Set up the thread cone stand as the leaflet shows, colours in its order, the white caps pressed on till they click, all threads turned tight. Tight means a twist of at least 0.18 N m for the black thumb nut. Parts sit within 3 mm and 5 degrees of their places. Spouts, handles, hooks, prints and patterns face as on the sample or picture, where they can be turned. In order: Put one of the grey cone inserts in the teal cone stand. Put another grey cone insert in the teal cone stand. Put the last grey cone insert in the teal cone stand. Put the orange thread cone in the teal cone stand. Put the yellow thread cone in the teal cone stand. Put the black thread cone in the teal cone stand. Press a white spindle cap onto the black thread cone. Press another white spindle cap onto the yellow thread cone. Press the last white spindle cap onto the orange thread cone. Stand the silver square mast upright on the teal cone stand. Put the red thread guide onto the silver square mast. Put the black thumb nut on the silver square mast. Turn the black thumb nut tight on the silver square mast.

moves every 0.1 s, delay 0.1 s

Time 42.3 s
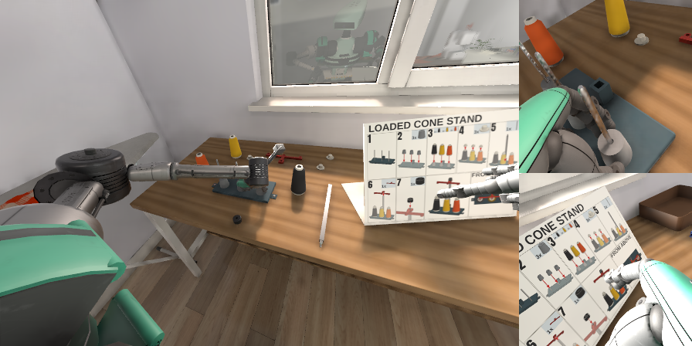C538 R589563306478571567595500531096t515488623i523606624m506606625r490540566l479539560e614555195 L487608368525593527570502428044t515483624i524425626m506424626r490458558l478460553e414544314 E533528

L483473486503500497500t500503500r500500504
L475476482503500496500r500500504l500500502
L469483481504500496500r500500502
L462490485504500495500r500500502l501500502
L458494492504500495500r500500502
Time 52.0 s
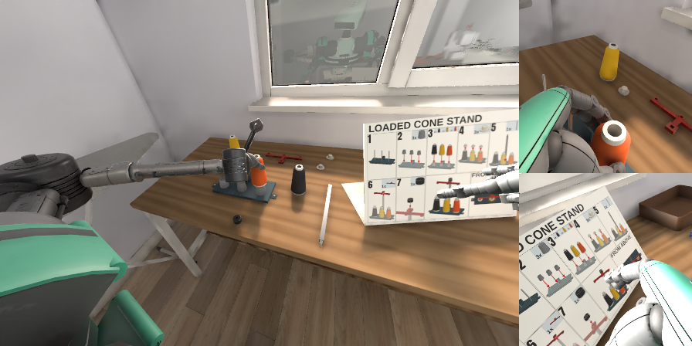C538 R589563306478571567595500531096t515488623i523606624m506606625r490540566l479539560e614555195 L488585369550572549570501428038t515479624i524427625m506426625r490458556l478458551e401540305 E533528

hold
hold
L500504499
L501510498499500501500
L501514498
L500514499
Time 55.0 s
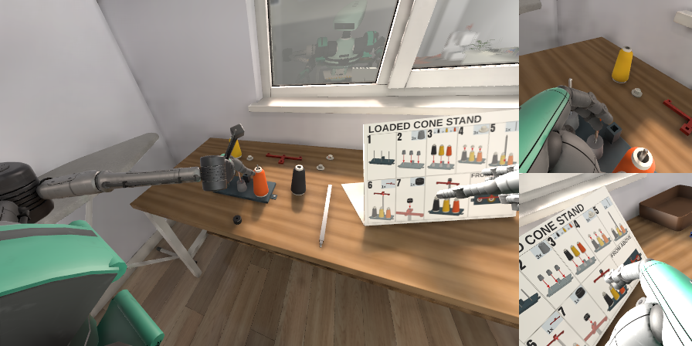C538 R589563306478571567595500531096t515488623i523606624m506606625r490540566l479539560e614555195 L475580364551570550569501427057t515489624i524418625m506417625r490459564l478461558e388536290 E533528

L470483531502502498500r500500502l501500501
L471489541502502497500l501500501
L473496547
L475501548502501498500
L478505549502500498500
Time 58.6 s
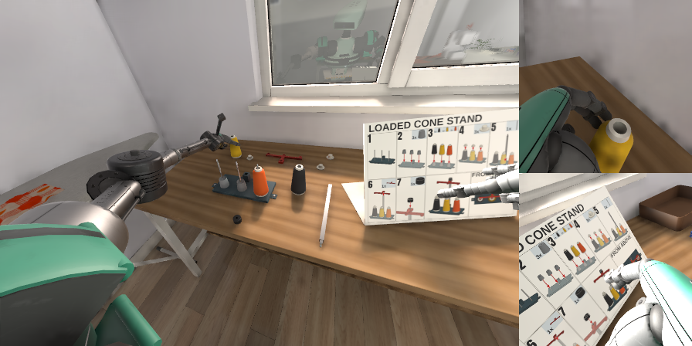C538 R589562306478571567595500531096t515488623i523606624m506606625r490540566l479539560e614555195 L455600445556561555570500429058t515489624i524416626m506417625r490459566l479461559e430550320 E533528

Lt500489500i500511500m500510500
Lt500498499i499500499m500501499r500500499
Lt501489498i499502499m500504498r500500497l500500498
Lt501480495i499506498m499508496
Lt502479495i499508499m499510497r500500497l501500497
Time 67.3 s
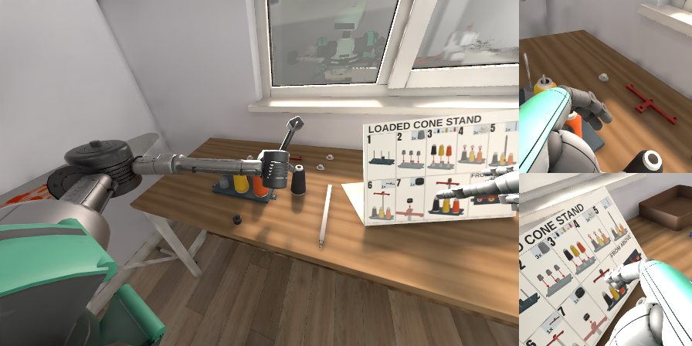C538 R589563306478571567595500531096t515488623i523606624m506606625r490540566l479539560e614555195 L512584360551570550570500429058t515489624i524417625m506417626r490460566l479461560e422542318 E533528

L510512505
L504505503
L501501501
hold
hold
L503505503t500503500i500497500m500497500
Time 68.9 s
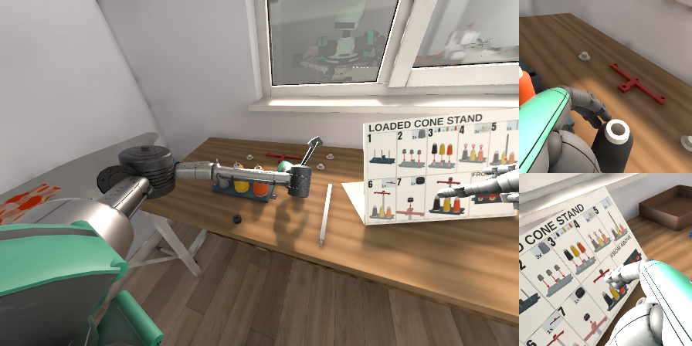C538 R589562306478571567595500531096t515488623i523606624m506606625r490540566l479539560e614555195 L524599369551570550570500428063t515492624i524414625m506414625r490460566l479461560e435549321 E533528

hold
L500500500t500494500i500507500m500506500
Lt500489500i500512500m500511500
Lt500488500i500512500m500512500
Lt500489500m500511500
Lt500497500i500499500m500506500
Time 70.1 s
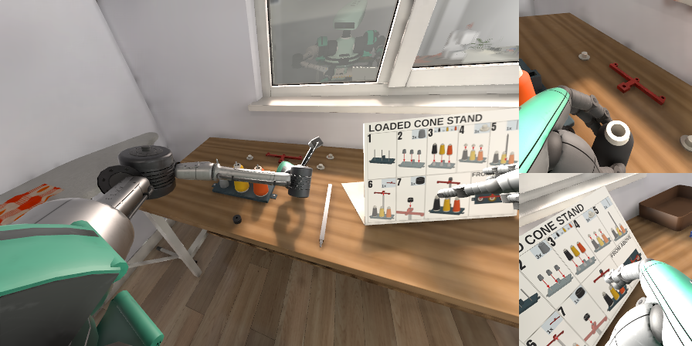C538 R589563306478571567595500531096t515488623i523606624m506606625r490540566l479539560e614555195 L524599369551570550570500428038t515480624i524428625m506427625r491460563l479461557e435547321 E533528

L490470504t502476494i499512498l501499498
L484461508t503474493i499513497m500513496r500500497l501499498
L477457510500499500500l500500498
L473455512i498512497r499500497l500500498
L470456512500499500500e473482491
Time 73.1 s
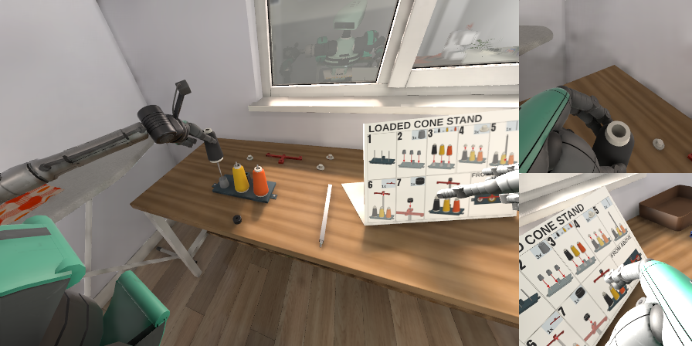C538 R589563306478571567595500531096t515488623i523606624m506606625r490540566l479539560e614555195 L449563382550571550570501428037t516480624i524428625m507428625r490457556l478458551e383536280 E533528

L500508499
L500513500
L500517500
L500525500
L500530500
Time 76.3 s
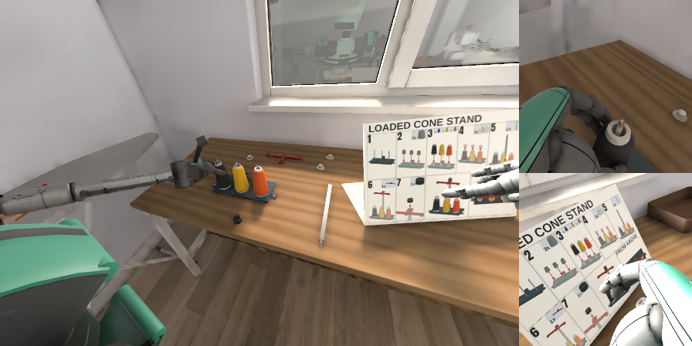C538 R586561304473575561592500540065t515506624i524584626m506587625r490540566l479539560e615553195 L449596382550571550570501429042t516483625i524425626m506426626r490457556l478458551e385537284 E533528

R494496497497494499500t500504500i500495500m500495500 L495490494500503500500i500492500m500492500r500501504l500501503
R495496497497494499500t500503500i500497500m500495500 L492481488499505501500t499505500r500502507l501502506e490500478
R495495497498494498500t500503500 L492473483498507502500
R495496497498495498500t500508499i500495499m500495499r500500499l500500499 L498466478498511502500r500499503l500500503
R494496497497495498500t500501500i500500499m500499500r500501500 L507462476497513503500r500500502l500500502
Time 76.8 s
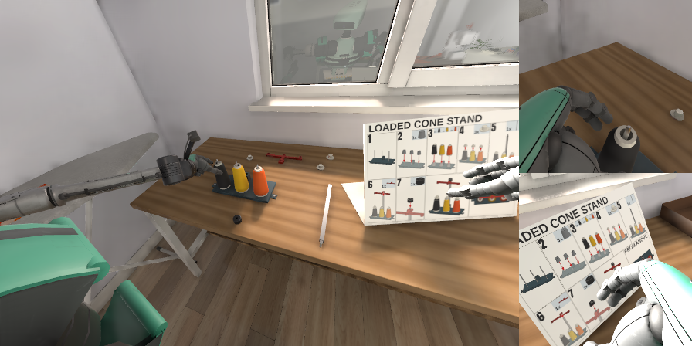C538 R583559303470578555587499549046t515516624i524576626m506577625r490540566l479539560e615552195 L447588377552572545564501423058t515490625i524417626m506417626r490459563l479461557e380536273 E533528

R494496498497494498500t499500500i500501500 L519461476497515504500r500500502l500500502
R495496498497494498500t500498500 L529464478497516504500
R496497498498495499500l501500500 L537470480498517504500
R496497498498496499500 L542475481498517504500r500501501
L546480483498517504500
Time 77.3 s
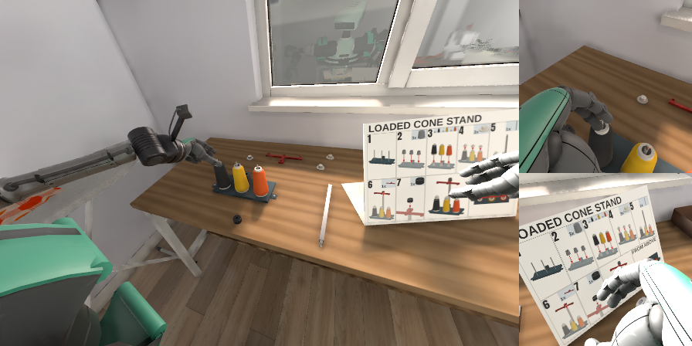C538 R580558301467581548582499557045t515517624i524576625m506576625r490541566l479539559e615550196 L460570365557577527541502409058t515490625i524417626m506417626r490459565l478460559e380533271 E533528

L548484484498518504500
L550488485498517504500
L550489485499516505500
L551489485499516505500
L550489486499515505500
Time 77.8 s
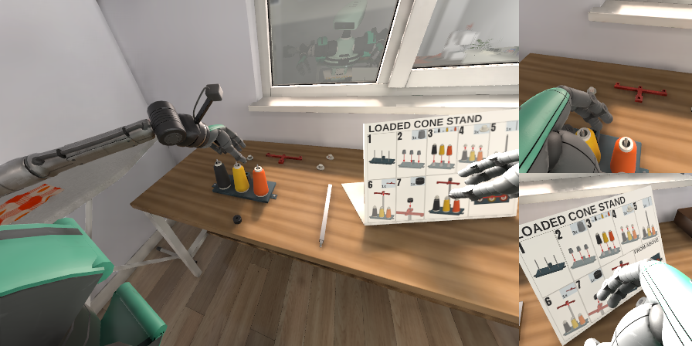C538 R580557301467582547581499558045t515517624i524576625m506576625r490541566l479539559e615550196 L485563355555583508512501401058t515490625i524417626m506417626r490460566l478460559e387534288 E533528

L547490486499513504500
L543490487500512504500
L535490489500510503500
L528491490500508502500e519497520
L519494493500506501500
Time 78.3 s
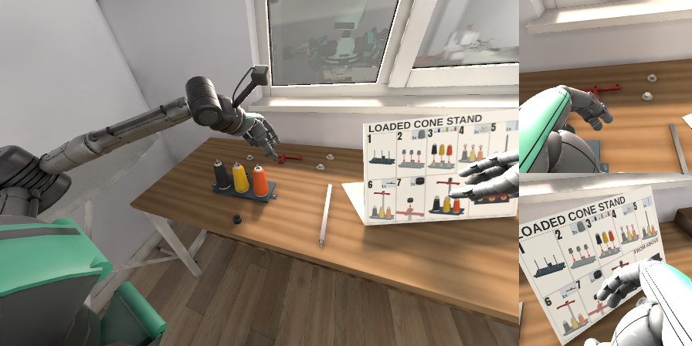C538 R580557301467582547581500558045t515517624i524576625m506576625r490541566l479539559e615550196 L506558348550587495490500400058t515490625i524417626m506417626r490460566l478460559e399535304 E533528

L512495496501504501500
L505498498
hold
hold
hold
B503505505
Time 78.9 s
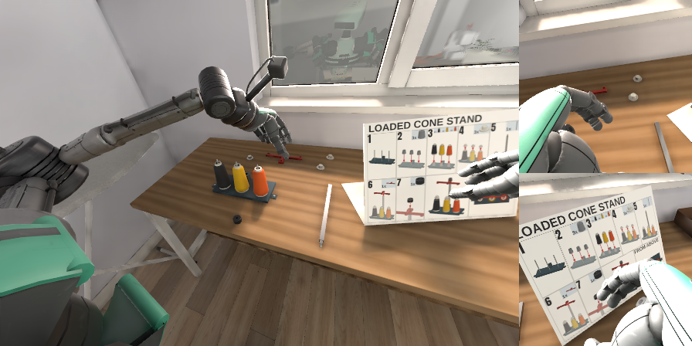C538 R580557301467582547581500558045t515517624i524576625m506576625r490541566l479539559e615550196 L510556347548587494486501401058t515490625i524417626m506417626r490460566l478460559e402534306 E533528

B507514514
B512525524
B516535534
R496500504 B520544542
B523552550
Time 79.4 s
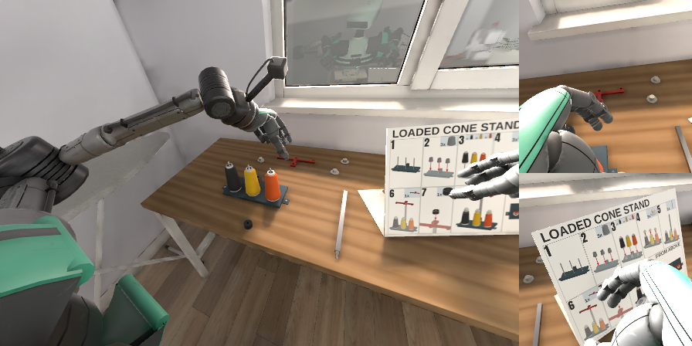C538 R580557301467582547581500558045t515517624i524576625m506576625r490541566l479539559e614550201 L510556347548587494486501401058t515490625i524417626m506417626r490460566l478460559e398534307 E533528

B526558555
B527562559
B528564561
B527564562
B527563561
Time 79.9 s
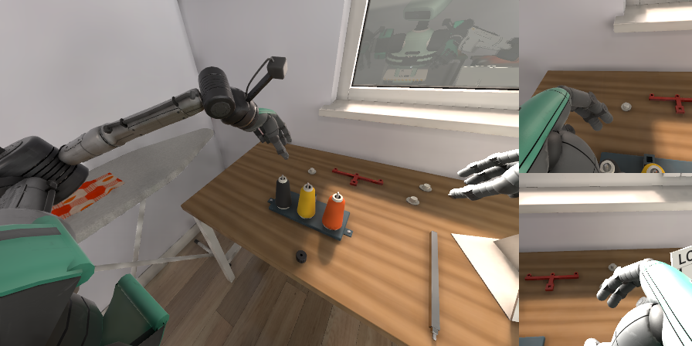C538 R580557301467582547581500558045t515517624i524576625m506576625r490541566l479539559e614550201 L510557347548587493486501401058t515490625i524417626m506417626r490460566l478460559e397534306 E533528

B526559558
B524554553
B521547546
B518539537
B514529528
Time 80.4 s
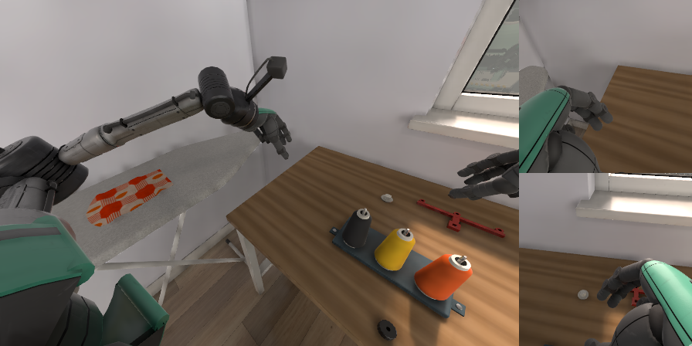C538 R580557301467582546581500558045t515517624i524576625m506576625r490541566l479539559e615550198 L510557347548587493486500401058t515490625i524417626m506417626r490460566l478460559e400534305 E533528

B509519519
B504509509
hold
hold
hold
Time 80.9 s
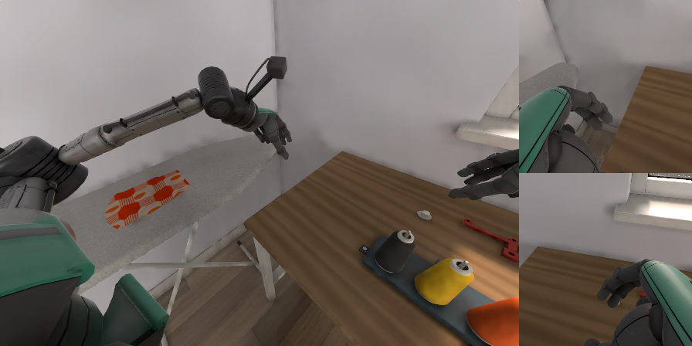C538 R580557301467582547581500558045t515517624i524576625m506576625r490541566l479539559e616550196 L510557347549587493486500401058t515490625i524417626m506417626r490460566l478460559e402534305 E533528

hold
hold
hold
hold
hold
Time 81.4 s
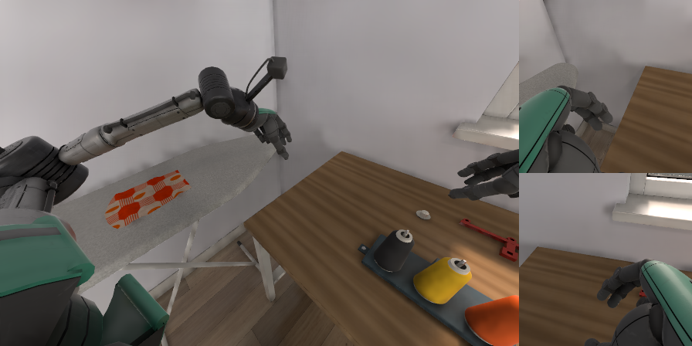C538 R580557301467582547581500558045t515517624i524576625m506576625r490541566l479539559e616550196 L510557347548587494486501401058t515490625i524417626m506417626r490460566l478460559e402534306 E533528

hold
hold
E494501
E474502
E443505
E408509
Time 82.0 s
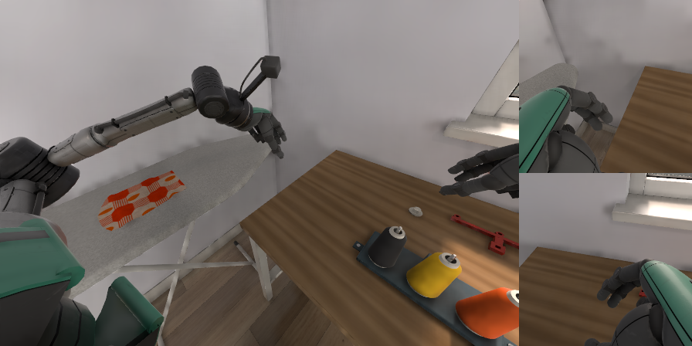C539 R573557308463582544576500565045t515517624i524576625m506576625r490541566l479539559e617550205 L500556347549587498494501400058t515490625i524417626m506417626r490460566l478460559e396534298 E528529

E378512
E359514
E354514
E363513
E385511
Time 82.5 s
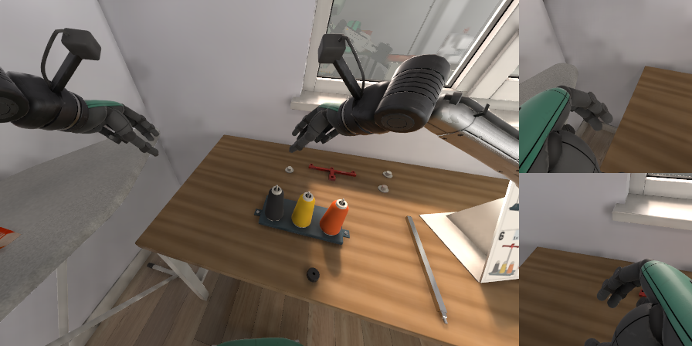C544 R514555336445582516527500596045t515517624i524576625m506576625r490541566l479539559e608548276 L431554327542587525551501414058t515490625i524417626m506417626r490460566l478460559e373532227 E493532

E418508
hold
hold
hold
hold
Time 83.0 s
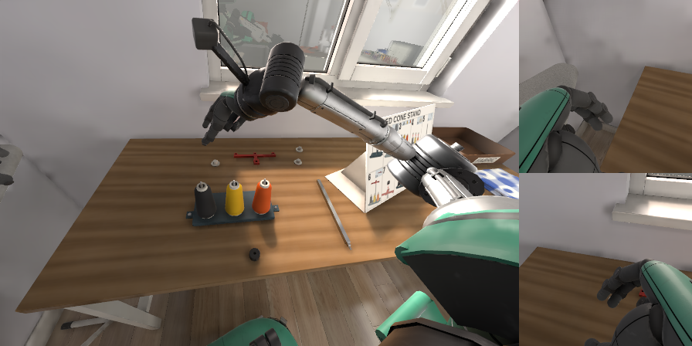C544 R475555334443582496492500600045t515517624i524576625m506576625r490541566l479539559e584548311 L400554298530587538577501437058t515490625i524417626m506417626r490460566l478460559e380532184 E473534

hold
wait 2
R499504504500499498500
R498508509500499497500
R496515516501498494500
R494522522501497492500
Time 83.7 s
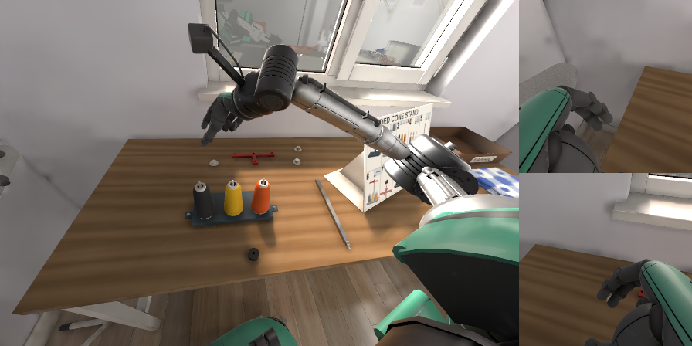C544 R474557337445584495491500600045t515517624i524576625m506576625r490541566l479539559e583548311 L400554298530587538578501437058t515490625i524417626m506417626r490460566l478460559e380532184 E472534

R492528528501496490500
R491533533502495488500
R490535536503495487500
R489536537503496486500
R489535538503496486500
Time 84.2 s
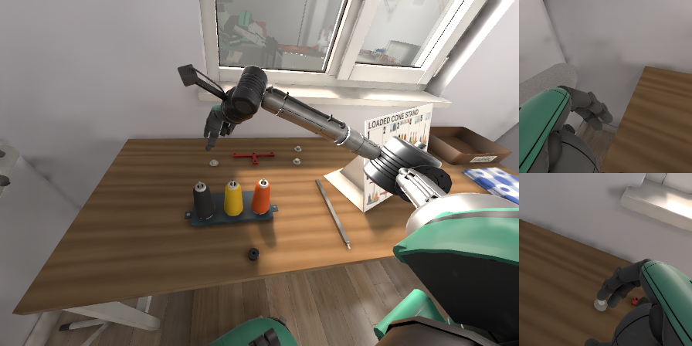C544 R470576354466594494482500598045t515517624i524576625m506576625r490541566l479539559e572552315 L400554298530587538578501437058t515490625i524417626m506417626r490460566l478460559e380532184 E472534

R489535537503495486500e471501507
R490536537504495486500e471500506
R490536536504495487500
R491536532504495489500
R493534528504495490500
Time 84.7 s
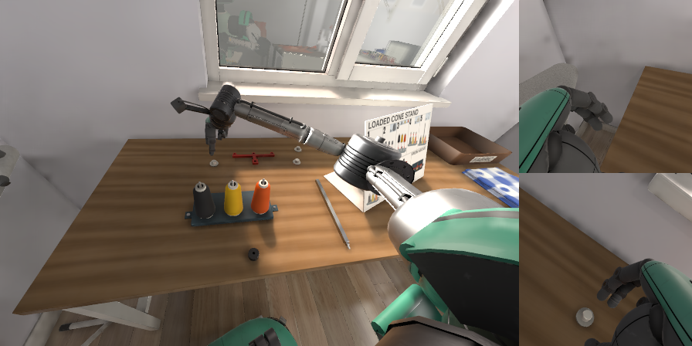C544 R466595373490599496472501596045t515517624i524576625m506576625r490541566l479539559e556554317 L400554298530587538578501437058t515490625i524417626m506417626r490460566l478460559e380532184 E472534

R495532520504496492500
R497527512503497494500
R498520505502498497500
R500513502502499498500
R500507500501500499500
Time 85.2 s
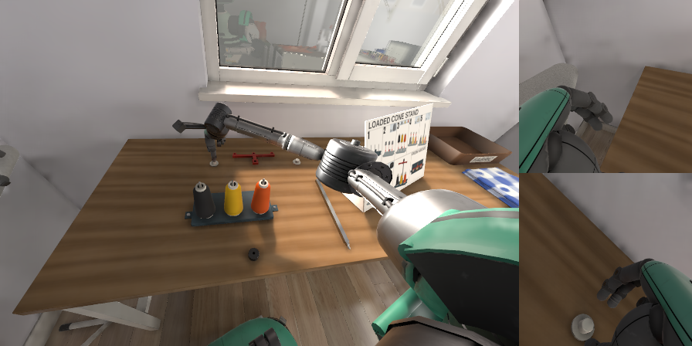C544 R465607379500600500467500594045t515517624i524576625m506576625r490541566l479539559e549557317 L400554298530587538578501437058t515490625i524417626m506417626r490460566l478460559e380532184 E472534

hold
hold
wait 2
R499502500
R499505499
R499507498
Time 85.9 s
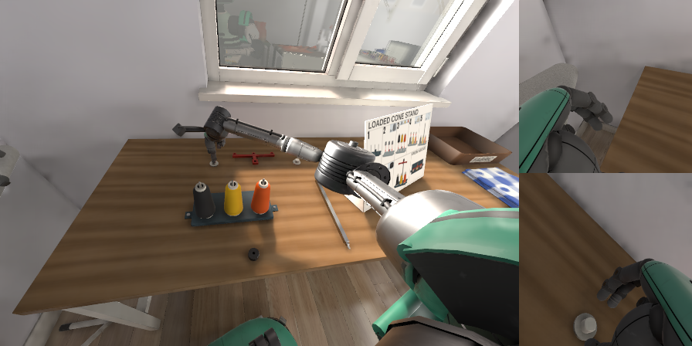C544 R465609379500600500468500595045t515517624i524576625m506576625r490541566l479539559e549557317 L400554298530587538578501437058t515490625i524417626m506417626r490460566l478460559e380532184 E472534

R499507498
R499508499
R500509499
R500509500
R500509500
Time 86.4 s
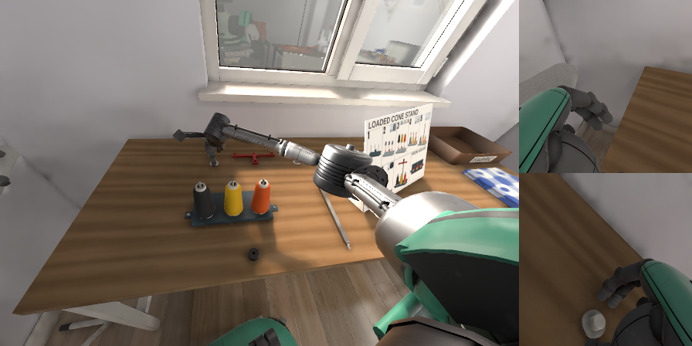C544 R465613378500600500468500595045t515517624i524576625m506576625r490541566l479539559e548559316 L400554298530587538578501437058t515490625i524417626m506417626r490460566l478460559e380532184 E472534

R500509500
R500508500
R500505500
hold
hold
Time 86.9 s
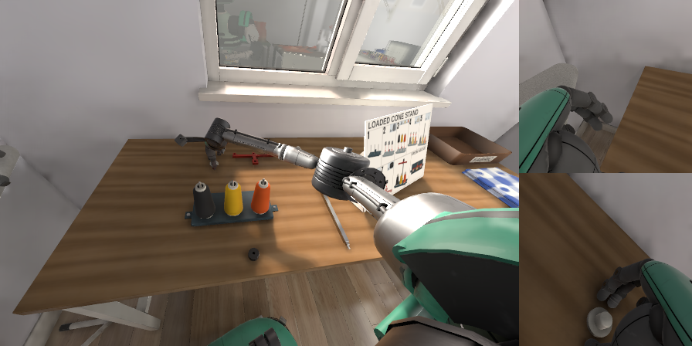C544 R465616379500600500468500595045t515517624i524576625m506577625r490541566l479539559e548560316 L400554298530587538578501437058t515490625i524417626m506417626r490460566l478460559e380532184 E472534

Rt500501501
R500501499t500503501i500497500m500497500
R500498499t500508500i500491500m500492500e501496502
R500496500t500512500i500488500m500488500
R500495501t500512500i500488500m500488500
Rt500511500i500488500m500488500
Rt500510500i500494500m500495500
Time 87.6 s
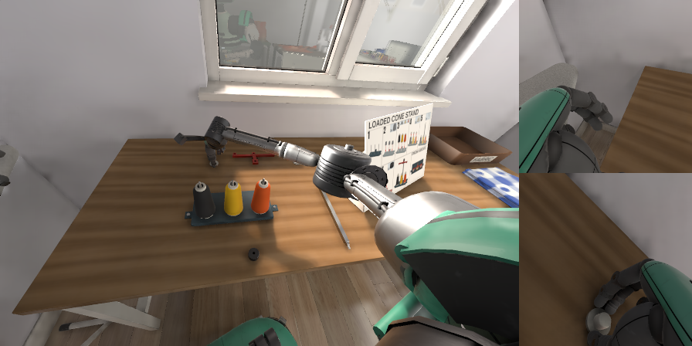C544 R465615378500600500468500595023t515528625i524565626m506565626r490541566l479539559e548559316 L400554298530587538578501437058t515490625i524417626m506417626r490460566l478460559e380532184 E472534

Rt500504500i500495500m500495500
Rt500502498i499499499m500497498
Rt500507497i499496498m500494497r500500497l500500498
Rt501513495i499495498m500492496
Rm500493497r500500497l501500497
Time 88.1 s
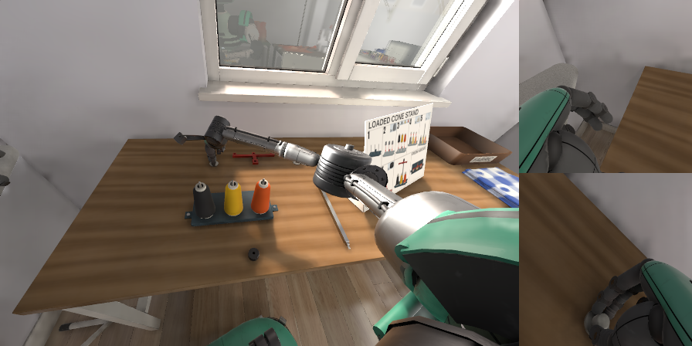C544 R465615378500600500468500595011t515533624i523556625m506560625r490541565l479539558e548559316 L400554298530587538578501437058t515490625i524417626m506417626r490460566l478460559e380532184 E472534

Rt501513496i499495499m500492497r500500497
Rt500508498i499498499m500494498r500500497l501501498
Rr500500497l500500498
R500499499i500498499r500500497l500500498
R500493499l500500498
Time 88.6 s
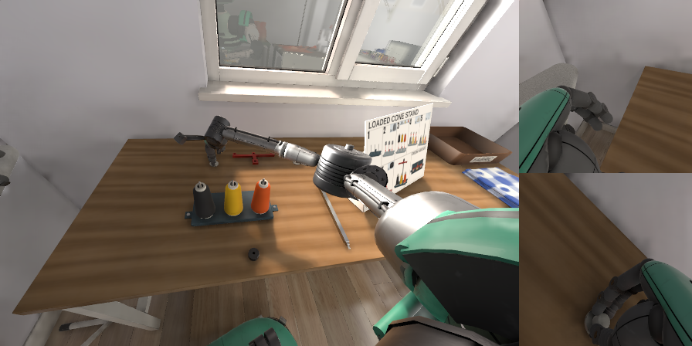C544 R465615378500600500468500595010t516533624i523556624m507560626r490540561l479540555e548559316 L400554298530587538578501437058t515490625i524417626m506417626r490460566l478460559e380532184 E472534

R501485497r500501497l500501498
R504474491
R506467482
R509464471m499493497r500501498l500501499
R512465462t500510497i499497499
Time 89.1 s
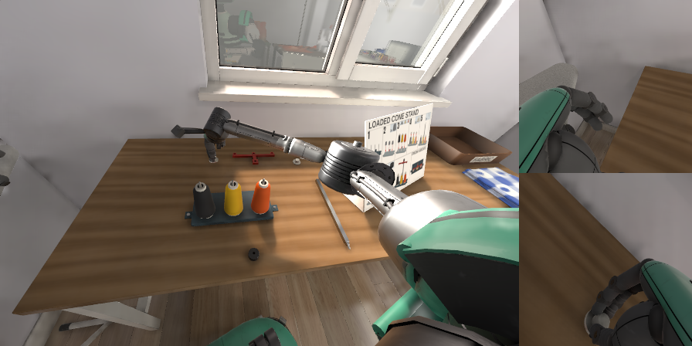C544 R466604373500600500468500595010t516533624i524556625m507560626r490541557l479540552e554556317 L400554298530587538578501437058t515490625i524417626m506417626r490460566l478460559e380532184 E472534

R515468457t500512496i499496499m499492496l500501499e526489500
R515469456r499501499e524488500
R516468457t500513496m500491496
R517469457
R517468457i499496498
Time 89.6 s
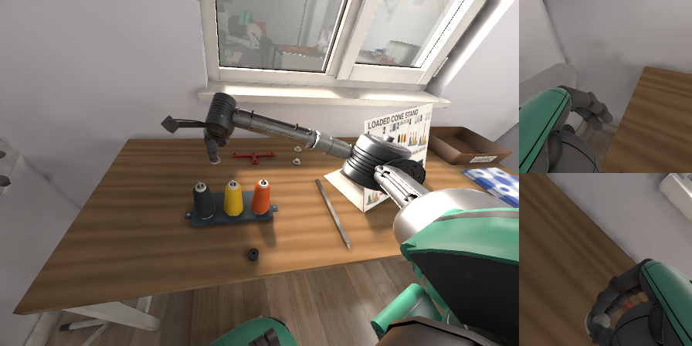C544 R474587352500600501468499595009t516534624i523555625m506560625r490543556l478542551e567551317 L400554298530587538578501437058t515490625i524417626m506417626r490460566l478460559e380532184 E472534

R516470456
R513473456
R510478458e503491501
R503486464e497493503
R497493471
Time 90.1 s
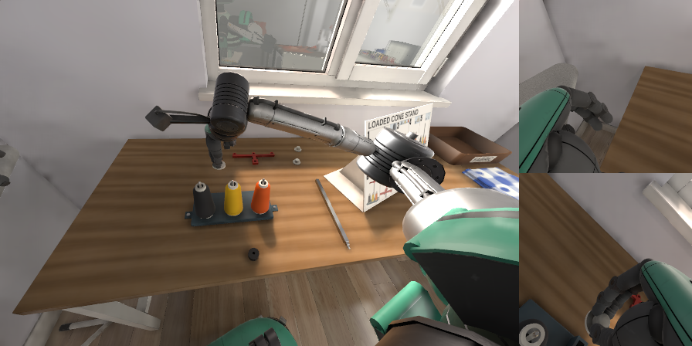C544 R480573331499600501468499595009t516534624i523555624m506560625r490543556l478542551e570547317 L400554298530587538578501437058t515490625i524417626m506417626r490460566l478460559e380532184 E472534

R492500481
R491503489t499508498i500499500m500493497
R494504496
R498502498
hold
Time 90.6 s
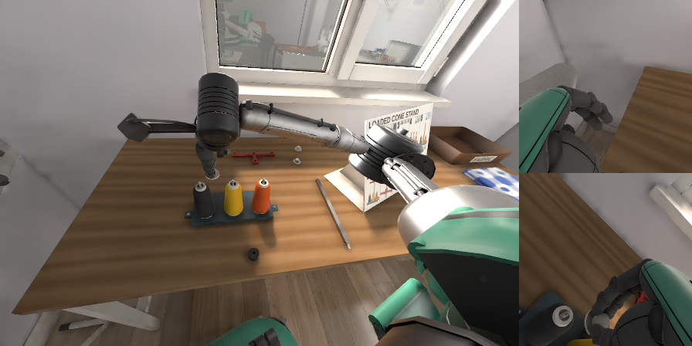C544 R477574323500600500468500595010t515533624i523556625m507560625r490543556l478542551e566548317 L400554298530587538578501437058t515490625i524417626m506417626r490460566l478460559e380532184 E472534

hold
R496501499
R492503498
R487505496
R484506495
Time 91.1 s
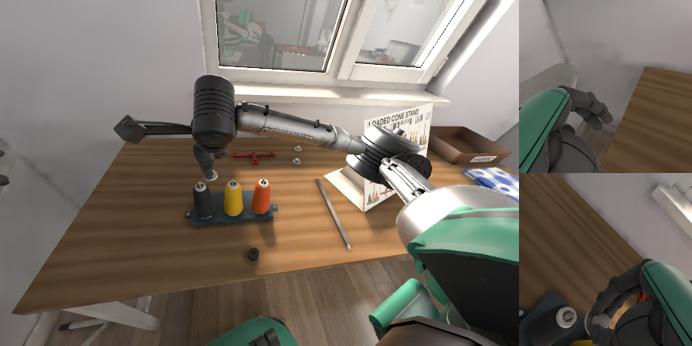C544 R475575323500600500468500595010t515533624i523556625m507560625r490543556l478542551e562548318 L400554298530587538578501437058t515490625i524417626m506417626r490460566l478460559e380532184 E472534

R485505495
R489504497
R495503499
R498503499
R500504500
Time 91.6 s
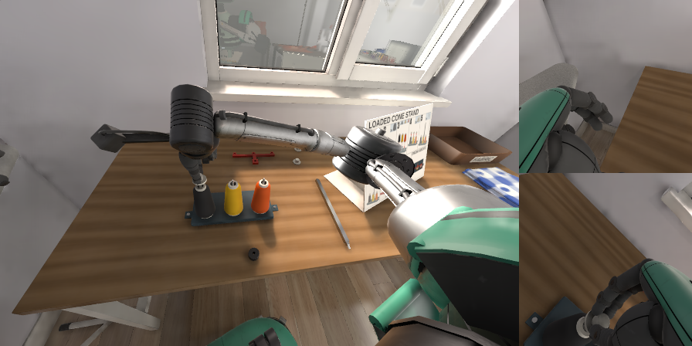C544 R469577321500600500468500595010t515533624i523556625m507560625r490543556l478542551e557550318 L400554298530587538578501437058t515490625i524417626m506417626r490460566l478460559e380532184 E472534

R500505500
R501505500
R500505500
R500503500
hold
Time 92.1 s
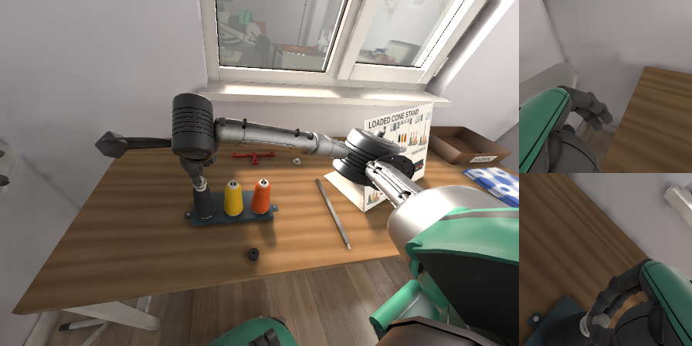C544 R469580321500600500468500595010t515533624i523556625m507560625r490543556l478542551e558551318 L400554298530587538578501437058t515490625i524417626m506417626r490460566l478460559e380532184 E472534

hold
hold
R500502500
R500504500
R500506500
R501505500
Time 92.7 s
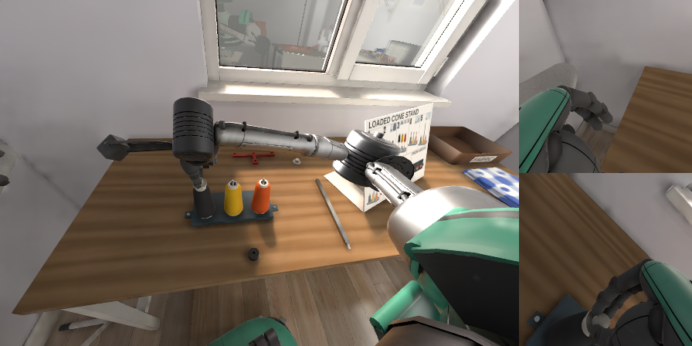C544 R469581321500600500468500595010t515533624i523555625m507560625r490543556l478542551e558552318 L400554298530587538578501437058t515490625i524417626m506417626r490460566l478460559e380532184 E472534

R501506500t499510497
R500508500t500512496i500498499m499493497
R500510500t500513496i499497499m499492497
R501512500t500514495
R501513500t501514496
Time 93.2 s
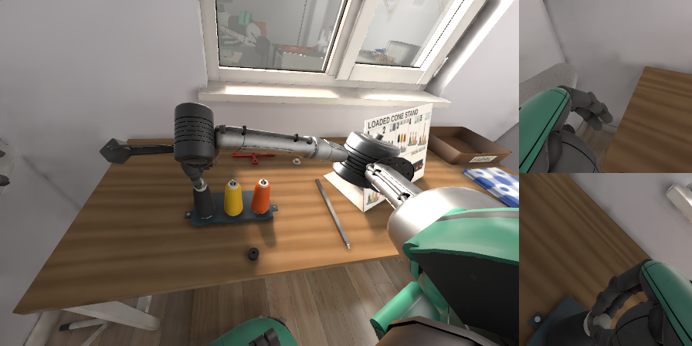C544 R469582322499600501468499595010t515532624i523554624m506559624r490543556l478542551e558552318 L400554298530587538578501437058t515490625i524417626m506417626r490460566l478460559e380532184 E472534

R501515500t502515496i499496499m500493498
R501517500
R501520500
R501522500
R499501502500500500500
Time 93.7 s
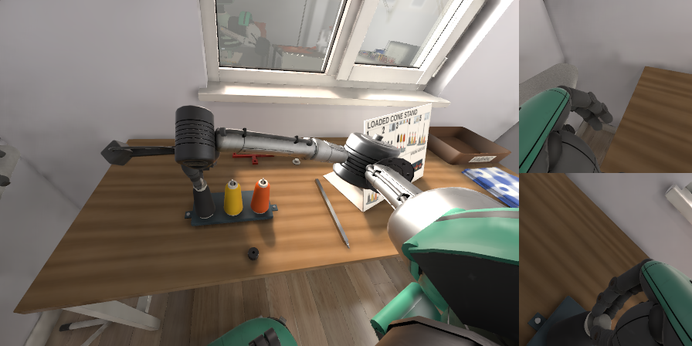C544 R469582322498600502468498595010t514532624i523554624m506559624r490543556l478542551e558553318 L400554298530587538578501437058t515490625i524417626m506417626r490460566l478460559e379532185 E472534

hold
hold
Rt502516495i500499499 L500499500
Rm500495498
hold
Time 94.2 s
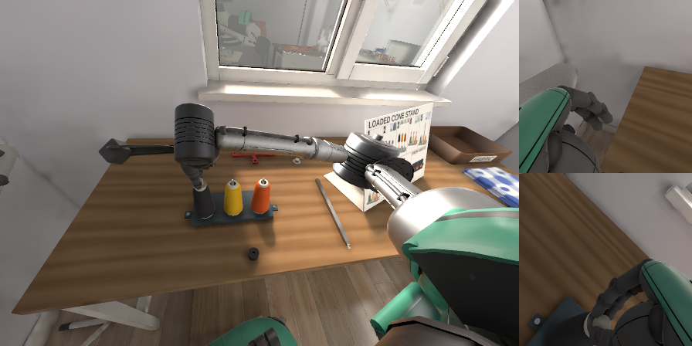C544 R469581322499600502468498595010t515531625i523553624m506558625r490543556l478542551e558552318 L400554298530587538578501437058t515490625i524417626m506417626r490460566l478460559e380532184 E472534

hold
Rt501507498i500499500m500497499
Rt499500500i500500501m499500500
R499501502t500499500i500501500m500501500
Rt500498500i500502500m500502500
Rt500498500i500503500m500503500
Rt500498500i500504500m500504500
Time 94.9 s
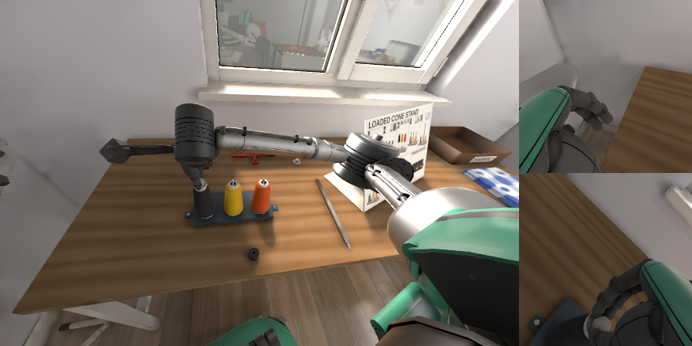C544 R469581322499600502468498595015t514528625i523556624m506560625r490543556l478542551e558552318 L400554298530587538578501437058t515490625i524417626m506417626r490460566l478460559e380532184 E472534

R501497500t501493500i500512501m500509501r500498503l500500502
R502491501t501492499i500512501m500509500r500498506l500499503
R507486506t500494499i500510501r500499505l501497504
R514483512t500499500m500503500r500500503l501498505
R523487521t500502500r500500502l500500503
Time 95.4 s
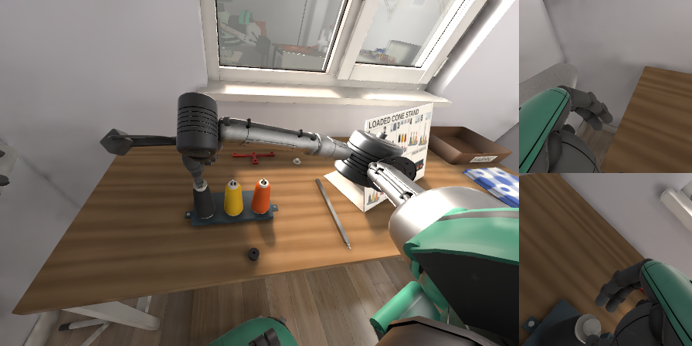C544 R472577324499600502468498595034t515521624i523569625m506570625r490541561l479539556e561550318 L400554298530587538578501437058t515490625i524417626m506417626r490460566l478460559e380532184 E472534

R531494529i500501500r500500502l500500503
R537503534499501500500r500500502e544493489
R540508536r500500502
R540511536r500500502l501500501
R540513535r500500502l501500501
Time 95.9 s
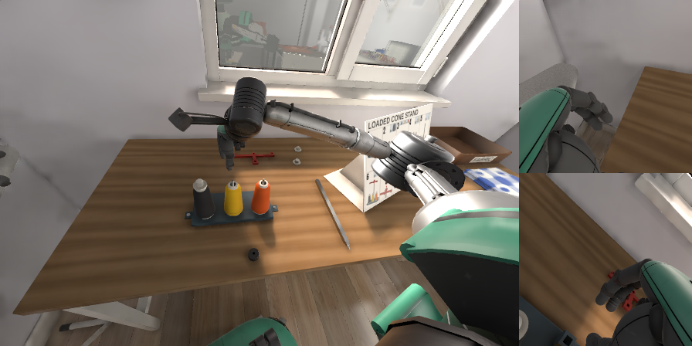C544 R490578341499600501469499595033t515523624i523570625m506571625r490541564l478539559e582548312 L400554298530587538578501437058t515490625i524417626m506417626r490460566l478460559e380532184 E472534

R540513535
R541514535
R541514534
R541515533500500499500
R541516533
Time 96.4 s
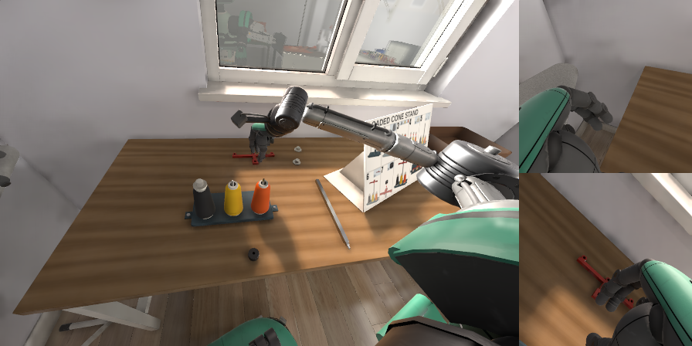C544 R510586359499600501468499595033t515523624i523570625m506571625r490541566l479539559e597545302 L400554298530587538578501437058t515490625i524417626m506417626r490460566l478460559e380532184 E472534

R540516533
R540515533
R541515532500500500500
R541516532
R541516532
